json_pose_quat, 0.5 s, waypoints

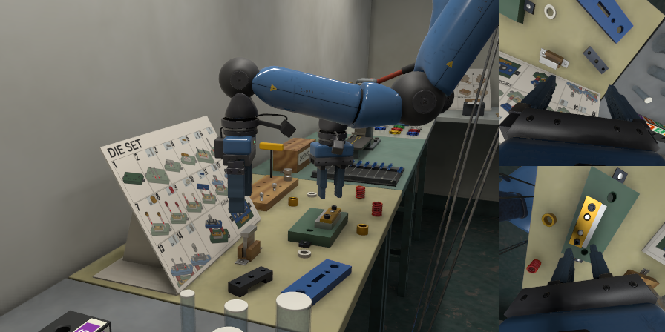R 384 -19 89, 0 0 -100, 96 29 0, 32. L 565 272 162, 0 0 -100, 0 100 0, 94. Base. Camera 440 1158 450, 12 -96 -25, -99 -12 0
{"right": {"position": [0.384, -0.019, 0.089], "rotation": [0.000, 0.596, 0.803, 0.000], "gripper": 0.032}, "left": {"position": [0.565, 0.272, 0.162], "rotation": [0.000, 0.000, -1.000, 0.000], "gripper": 0.094}, "base": [0.000, 0.000, 0.000]}

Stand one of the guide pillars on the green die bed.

{"right": {"position": [0.518, -0.135, 0.135], "rotation": [0.002, 0.609, 0.793, -0.001]}, "left": {"position": [0.565, 0.271, 0.162]}}
